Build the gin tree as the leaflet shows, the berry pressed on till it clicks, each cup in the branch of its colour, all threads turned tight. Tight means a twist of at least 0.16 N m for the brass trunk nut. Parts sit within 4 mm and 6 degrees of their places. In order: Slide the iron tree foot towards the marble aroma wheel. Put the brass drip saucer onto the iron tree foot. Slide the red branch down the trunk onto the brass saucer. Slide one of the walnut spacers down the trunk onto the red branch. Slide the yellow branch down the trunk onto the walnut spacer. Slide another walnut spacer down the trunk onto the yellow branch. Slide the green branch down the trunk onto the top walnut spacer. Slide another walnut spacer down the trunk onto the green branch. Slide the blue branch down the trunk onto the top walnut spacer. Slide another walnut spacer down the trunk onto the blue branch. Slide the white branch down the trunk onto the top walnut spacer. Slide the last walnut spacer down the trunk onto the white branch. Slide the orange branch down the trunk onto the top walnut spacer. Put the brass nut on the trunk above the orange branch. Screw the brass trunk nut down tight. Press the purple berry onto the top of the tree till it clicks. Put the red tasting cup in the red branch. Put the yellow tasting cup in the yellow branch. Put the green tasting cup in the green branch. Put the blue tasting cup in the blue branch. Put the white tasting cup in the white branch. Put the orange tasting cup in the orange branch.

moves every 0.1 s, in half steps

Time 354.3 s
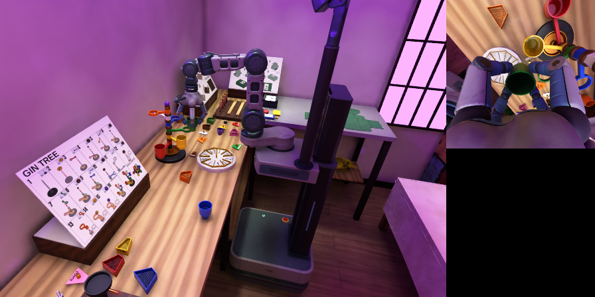C531 R468639552500600500490500600047t500467656i533500657m500533657r467500657e539563543

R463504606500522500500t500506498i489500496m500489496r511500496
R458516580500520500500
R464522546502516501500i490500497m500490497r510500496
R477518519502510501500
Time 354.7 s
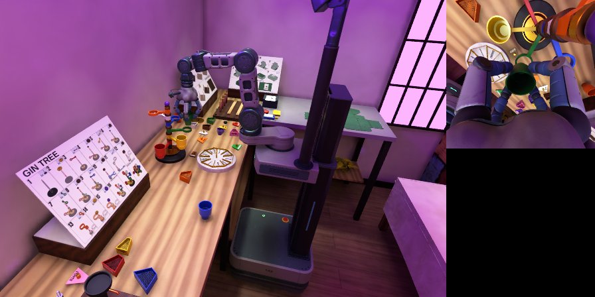C531 R461642569501600499504501600047t500467656i533500656m500533657r467500657e529564551

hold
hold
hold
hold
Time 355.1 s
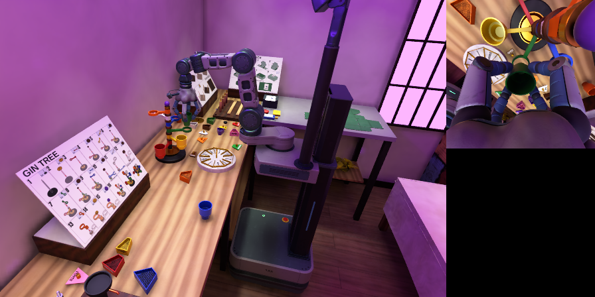C531 R460643570500600500506500600047t500467656i533500657m500533657r467500657e528565551

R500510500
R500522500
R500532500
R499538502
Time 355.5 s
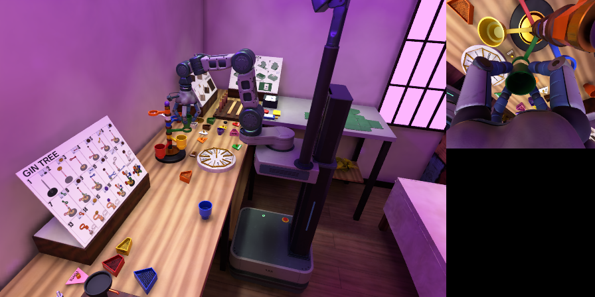C531 R459647570500600500506500600047t500467656i533500657m500533657r467500657e527565551

R502538501
R500534500
R500524500
R500516500
